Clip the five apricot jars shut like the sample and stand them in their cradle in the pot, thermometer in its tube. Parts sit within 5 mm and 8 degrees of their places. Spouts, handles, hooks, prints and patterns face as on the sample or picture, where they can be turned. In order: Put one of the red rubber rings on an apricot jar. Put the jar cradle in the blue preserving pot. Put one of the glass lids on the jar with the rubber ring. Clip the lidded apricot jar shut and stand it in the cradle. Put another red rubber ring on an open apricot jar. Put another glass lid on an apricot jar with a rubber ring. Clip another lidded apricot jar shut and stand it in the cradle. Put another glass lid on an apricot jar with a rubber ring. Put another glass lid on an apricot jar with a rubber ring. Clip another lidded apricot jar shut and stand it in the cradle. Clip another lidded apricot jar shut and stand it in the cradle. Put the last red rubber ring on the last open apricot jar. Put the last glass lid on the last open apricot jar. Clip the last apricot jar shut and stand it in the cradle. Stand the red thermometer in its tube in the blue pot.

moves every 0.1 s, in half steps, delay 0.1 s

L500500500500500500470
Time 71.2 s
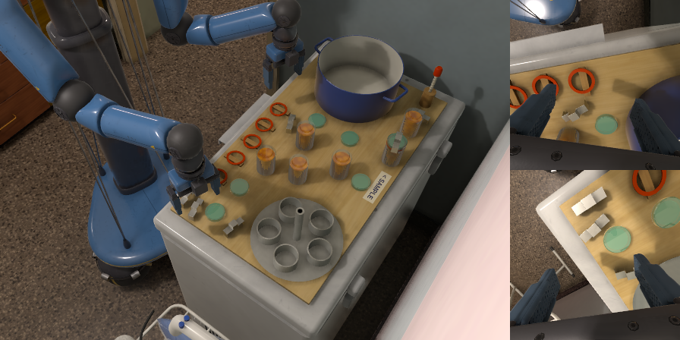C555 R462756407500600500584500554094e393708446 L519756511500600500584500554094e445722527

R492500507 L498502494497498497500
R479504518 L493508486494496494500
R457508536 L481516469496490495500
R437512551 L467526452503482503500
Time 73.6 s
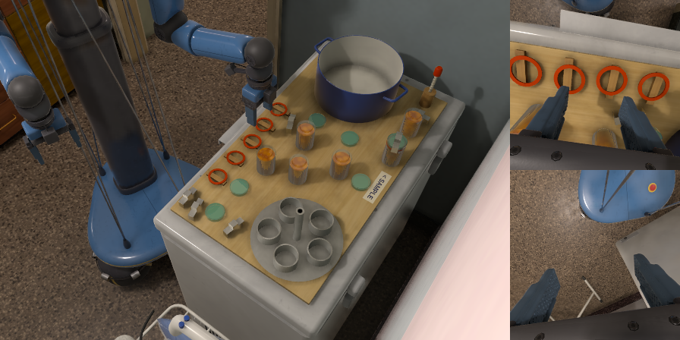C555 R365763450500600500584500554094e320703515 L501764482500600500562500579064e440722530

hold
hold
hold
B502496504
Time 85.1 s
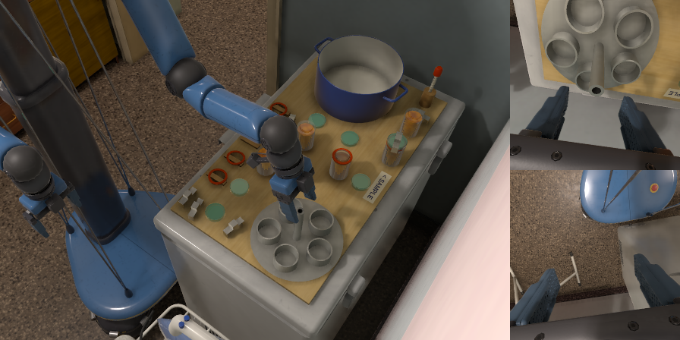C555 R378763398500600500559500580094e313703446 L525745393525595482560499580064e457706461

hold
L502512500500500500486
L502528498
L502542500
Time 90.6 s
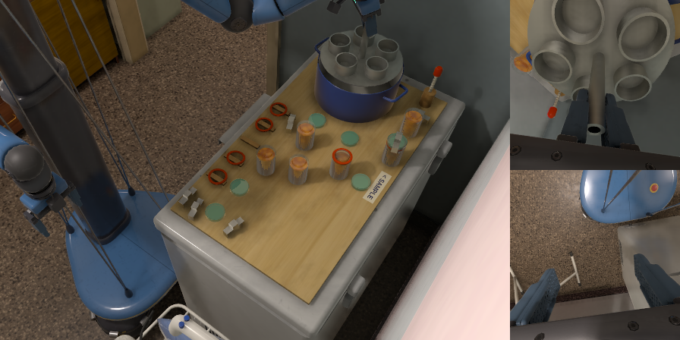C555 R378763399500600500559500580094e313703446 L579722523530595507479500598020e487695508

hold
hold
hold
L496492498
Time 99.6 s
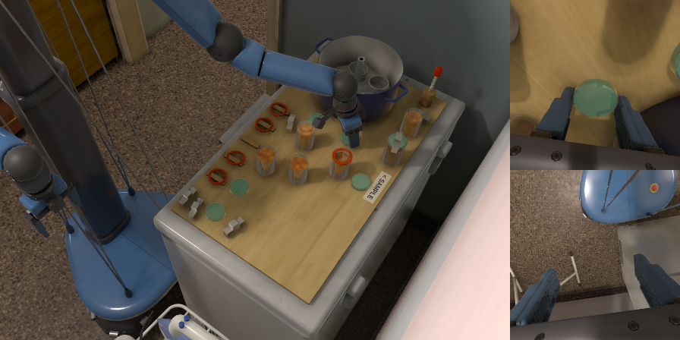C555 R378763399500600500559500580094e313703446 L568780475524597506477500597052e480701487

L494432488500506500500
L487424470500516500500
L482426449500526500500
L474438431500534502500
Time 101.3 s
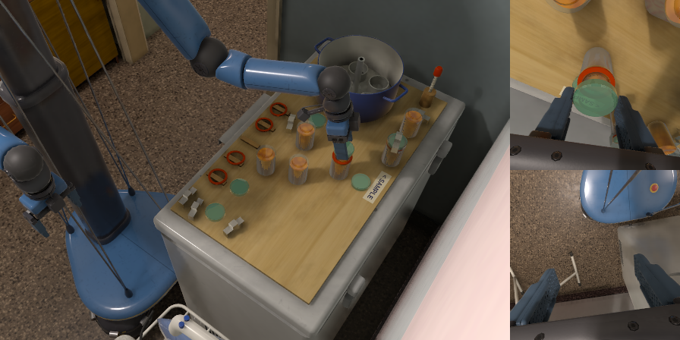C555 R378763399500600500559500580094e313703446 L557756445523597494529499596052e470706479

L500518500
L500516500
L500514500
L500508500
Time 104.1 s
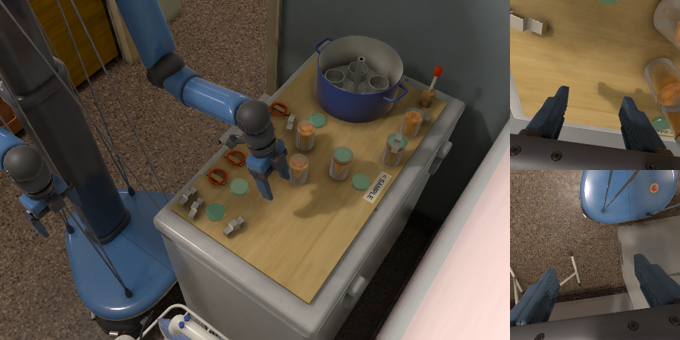C555 R378763399500600500559500580094e313703446 L509759415524595482561500580064e440719482

L412532447498518500500
L418528449496518500500
L437522462496514500500
L459514475498510500500
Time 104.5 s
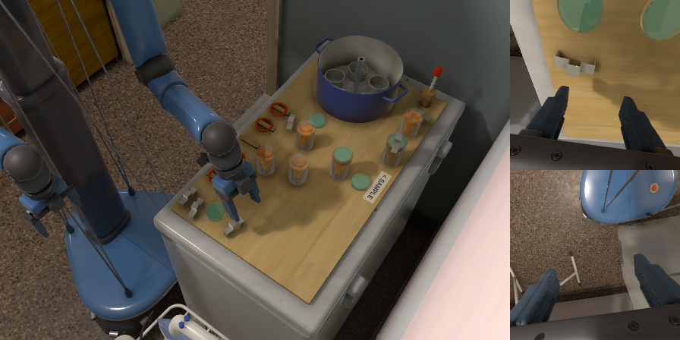C555 R378763399500600500559500580094e313703446 L490766404522595478571500570064e433720483

L478506487
hold
hold
L502500502
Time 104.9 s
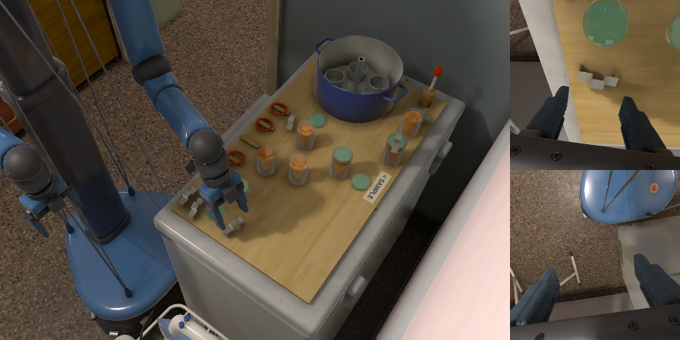C555 R378763399500600500559500580094e313703446 L484768400522595476574500567064e432720484

hold
hold
L502514500500500500472
L502528498
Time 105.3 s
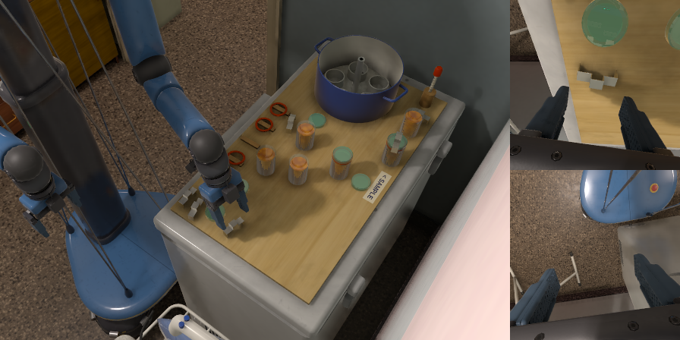C555 R378763399500600500559500580094e313703446 L484768401522595476574500567064e432720484

L502532498
L500530500
L500524500
L500518500
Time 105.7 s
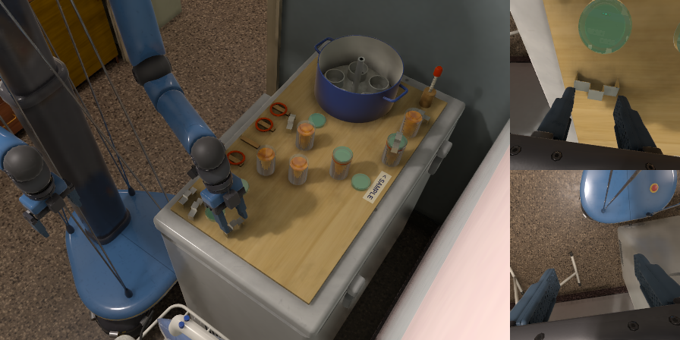C555 R378763399500600500559500580094e313703446 L485774400521595476574500567043e432720484

hold
L500502500
hold
hold
L500500500500500500464
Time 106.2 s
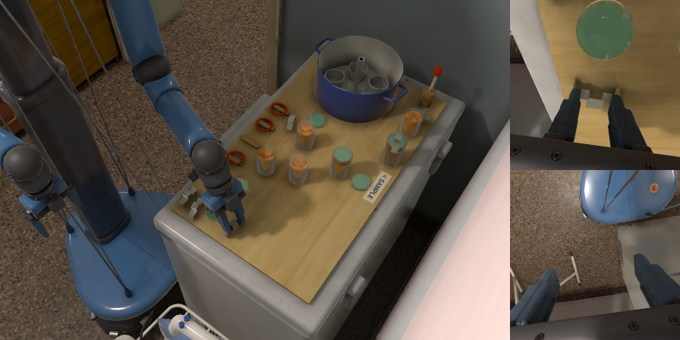C555 R378763399500600500559500580094e313703446 L485777400522595476574500567036e432720484

hold
hold
hold
hold
hold
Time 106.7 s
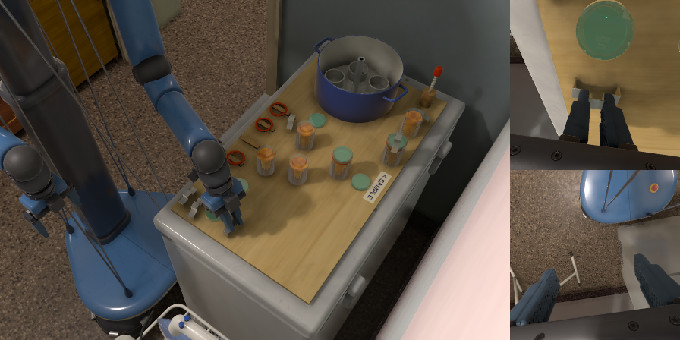C555 R378763399500600500559500580094e313703446 L485777400522595476574500567017e432720484

L500496502
L504480504
L514462508500498500500
L537450521500494500500
L561444536500490500500
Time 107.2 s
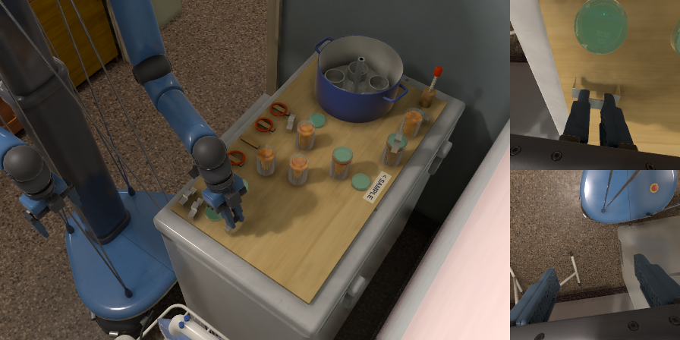C555 R378763399500600500559500580094e313703446 L486772401522595476574500567017e432720484

L578446547500488500500
L586452551502488498500
L588454553502488498500
L586454553500486500500
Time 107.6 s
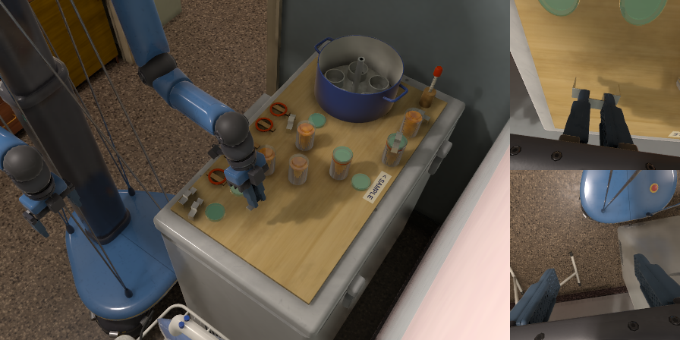C555 R378763399500600500559500580094e313703446 L502761411524595478568500573017e436720483

L586456553500486500500
L588460555502488500500
L590470555502486500500
L592480555500486498500
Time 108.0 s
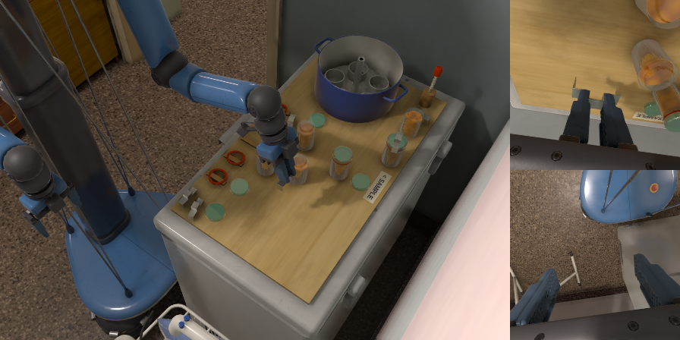C555 R378763399500600500559500580094e313703446 L521751423525595480561500579017e445717482

L594486557500486498500
L594490557500486500500
L592498555500486500500
L586504553500486498500
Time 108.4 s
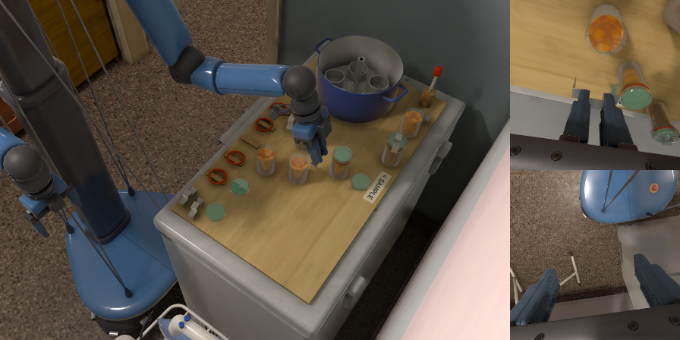C555 R378763399500600500559500580094e313702446 L542748435527595483552500585017e457713481

L567508540500490498500
L543510527500494498500
L520506513
L504502502
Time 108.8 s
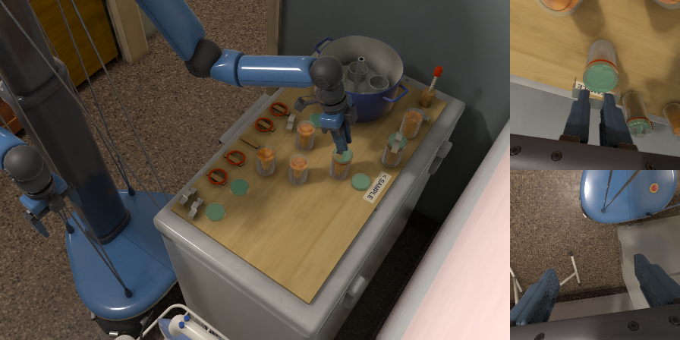C555 R378763399500600500559500580094e313702446 L557750444529595485545500589017e467709482

hold
hold
hold
hold
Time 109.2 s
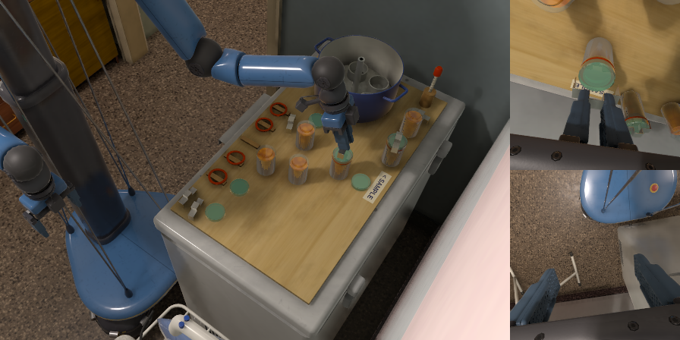C555 R378763399500600500559500580094e313703446 L557750444530594485545500589017e467709482

L500514500
L500528500502500502500
L498528500
L500522500
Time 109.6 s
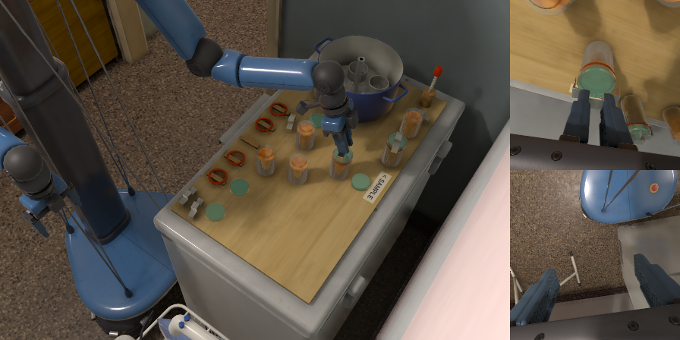C555 R378763399500600500559500580094e313703446 L557754444529595486545500589017e467709482

L500520500
L500516500
L500518500
L500520500
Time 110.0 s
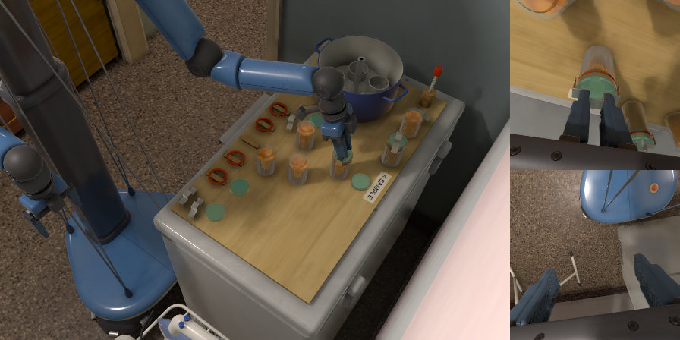C555 R378763399500600500559500580094e313703446 L558758444529595486545500589017e466709482

L500528500
L502538500
L502548500
L502556500
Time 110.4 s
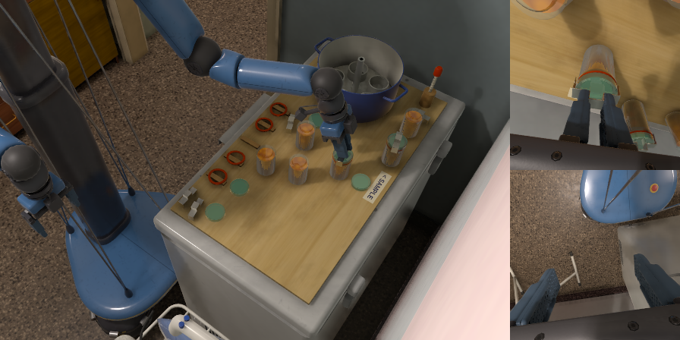C555 R377763399501600500559500580094e313702446 L558758444531594485545499589017e467708482

hold
hold
hold
L502552500
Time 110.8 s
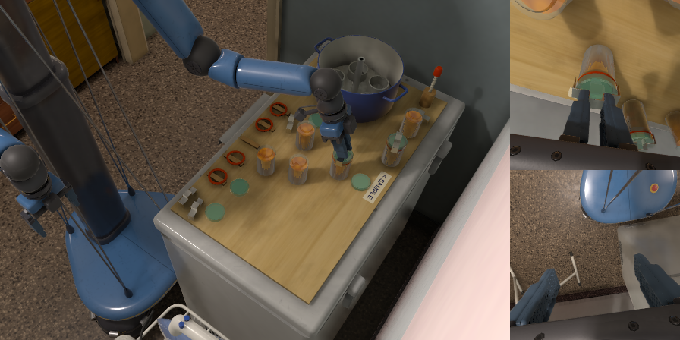C555 R376764399501600500559500580094e313702446 L558759444531594485545499589017e467708482

L502540500502500504500
L500522500
L498504502
L498486502
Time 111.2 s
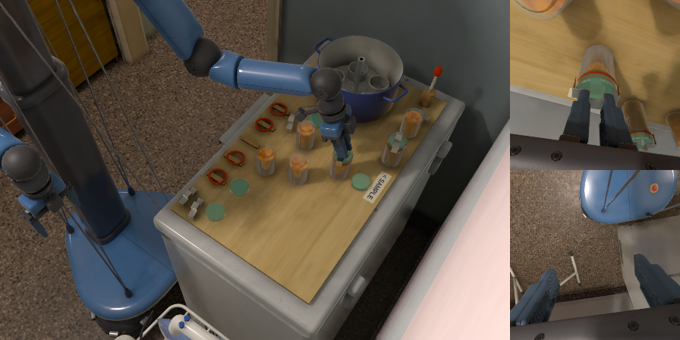C555 R377764399500600500559500580094e313703446 L558759444530594485545500589017e466709482

L498472502
L498464500
L496476500
L496488500
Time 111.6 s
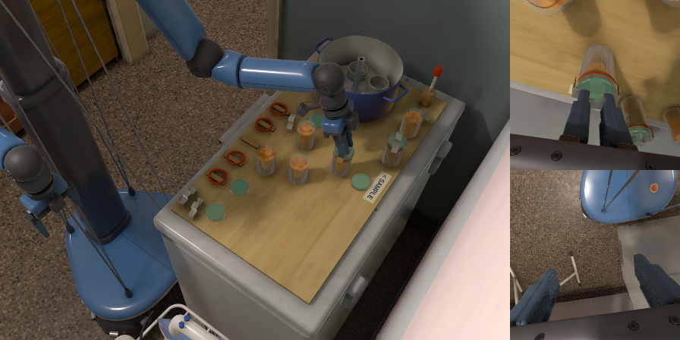C555 R378763398500600500559500580094e313703446 L558754444529595486545500589017e467709482

L500496500
hold
hold
hold
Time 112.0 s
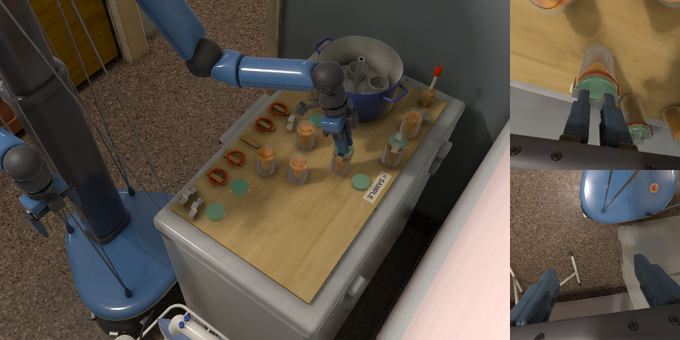C555 R378763399500600500559500580094e313703446 L557754444529595486545500589017e467709482

hold
hold
L500478504500498500500
L506458512500494500500
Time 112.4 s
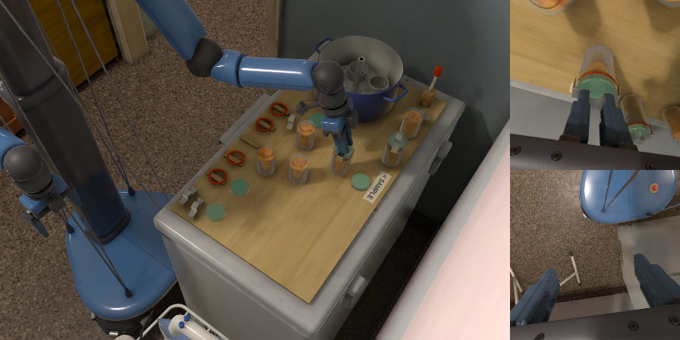C555 R378763399500600500559500580094e313703446 L557753445529595486545500589017e467709482

L517440535498486500500
L528432557500476500500
L536430573500468500500
L539432581500464500500
